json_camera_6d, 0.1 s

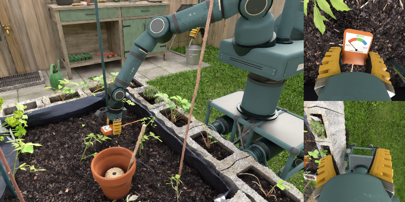R 277 -379 1220, -10 90 43, 74 -22 63, 78. L -191 136 1023, -15 90 41, -52 -42 74, 53. Camera 672, 0 -88 -48
{"right": {"position": [0.277, -0.379, 1.220], "rotation": [-0.666, -0.379, 0.643, 0.740, -0.224, 0.634], "gripper": 0.078}, "left": {"position": [-0.191, 0.136, 1.023], "rotation": [-0.844, 0.104, -0.527, -0.517, -0.423, 0.744], "gripper": 0.053}}

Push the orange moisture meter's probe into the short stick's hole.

{"right": {"position": [0.256, -0.358, 1.210], "rotation": [-0.764, -0.368, 0.530, 0.619, -0.190, 0.762], "gripper": 0.073}, "left": {"position": [-0.193, 0.094, 1.010], "rotation": [-0.843, 0.055, -0.535, -0.495, -0.467, 0.732], "gripper": 0.043}}
